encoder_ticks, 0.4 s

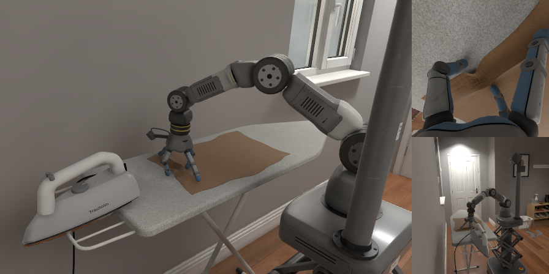R joints -25 50 68 -2 58 115, 478 204 892, 6 0 -100, 1 -100 0, 62, tips 0 -37 123, 96 0 109, 0 38 123, -96 0 108. Torso joints 200. Camera -259 763 1361, 69 -63 -36, -66 -75 4
1769,2618,2827,2030,2707,3351,62,0,-37,123,96,0,109,0,38,123,-96,0,108,200

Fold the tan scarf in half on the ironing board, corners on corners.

1770,2628,2818,2033,2712,3354,63,0,-37,123,97,0,108,0,39,124,-97,0,109,200
